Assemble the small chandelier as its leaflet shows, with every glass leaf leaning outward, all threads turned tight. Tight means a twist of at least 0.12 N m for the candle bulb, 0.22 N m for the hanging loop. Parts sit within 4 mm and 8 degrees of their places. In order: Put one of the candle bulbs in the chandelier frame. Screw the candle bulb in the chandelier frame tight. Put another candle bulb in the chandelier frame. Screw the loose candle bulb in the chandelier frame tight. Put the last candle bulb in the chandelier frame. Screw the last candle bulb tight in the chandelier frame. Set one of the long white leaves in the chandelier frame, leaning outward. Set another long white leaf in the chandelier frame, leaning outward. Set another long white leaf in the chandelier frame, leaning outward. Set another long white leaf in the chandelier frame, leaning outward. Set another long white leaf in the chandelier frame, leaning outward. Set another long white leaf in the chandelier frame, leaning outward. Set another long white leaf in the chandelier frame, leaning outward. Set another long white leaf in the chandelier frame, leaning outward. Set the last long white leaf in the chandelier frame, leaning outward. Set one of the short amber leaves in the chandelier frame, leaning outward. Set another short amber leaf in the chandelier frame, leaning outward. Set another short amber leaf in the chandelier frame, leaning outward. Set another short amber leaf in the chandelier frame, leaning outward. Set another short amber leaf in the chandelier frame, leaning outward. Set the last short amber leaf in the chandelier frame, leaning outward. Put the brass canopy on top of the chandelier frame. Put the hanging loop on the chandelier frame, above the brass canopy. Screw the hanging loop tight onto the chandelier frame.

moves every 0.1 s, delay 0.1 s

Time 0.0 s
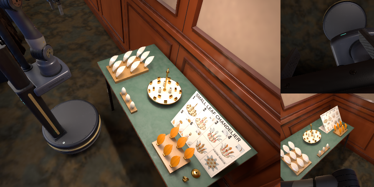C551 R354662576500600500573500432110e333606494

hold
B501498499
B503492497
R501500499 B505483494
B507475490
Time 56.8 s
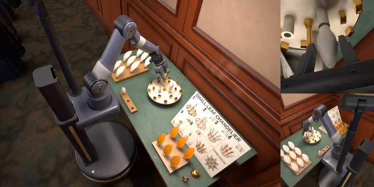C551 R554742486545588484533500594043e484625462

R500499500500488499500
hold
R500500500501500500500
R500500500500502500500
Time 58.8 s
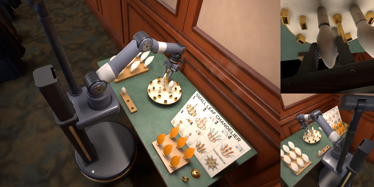C551 R552742486460588474556501417034e509652465

R498500499499537500500
R498500499499527500510
R498500499499514500509
R499500499499505500500
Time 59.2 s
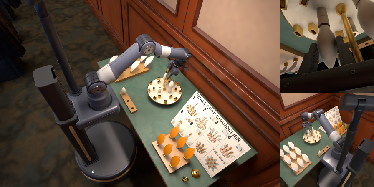C551 R552742486452588495510500401042e511651460

hold
R500499499500498500500
R499499499500491500500
R499500499500482500500
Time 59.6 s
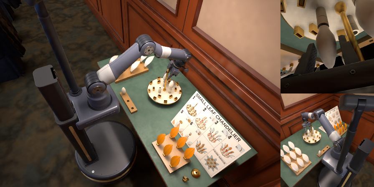C551 R552742486452588494511500401043e511651460

R499500499500470500500
R500499498500460500500
R500499498500454500500
R501499498500451500500
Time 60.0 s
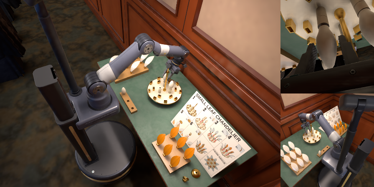C551 R552742486461588473557500418043e508652467

R501499499500450500500
R501499499500450499500
R501499499500450499500
R501498499500450500500
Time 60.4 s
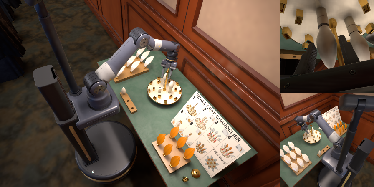C551 R553742485491588453598499480043e499643472

R501499499500451500500
R501499500500451500500
R501499501500450500500
R500499500500451500500
